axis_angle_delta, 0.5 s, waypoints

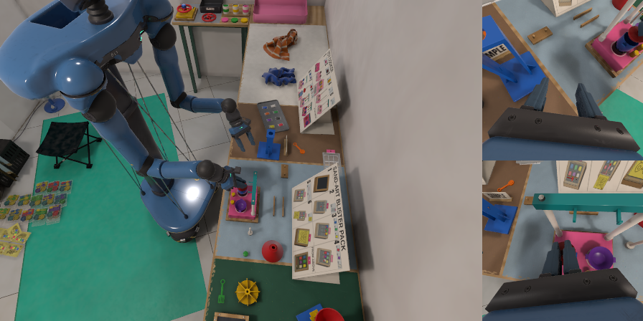R 560 -108 126, 55 32 -77, 50 -87 0, 10. L 503 117 104, 55 -34 -77, -53 -85 0, 54. Base. Camera 779 -629 1191, -21 50 -84, 94 35 -3

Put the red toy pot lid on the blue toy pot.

right position: 0.0 0.0 -1.6; gripper: 0.0
left position: 0.0 0.0 0.0
base: 0.0 0.0 0.0
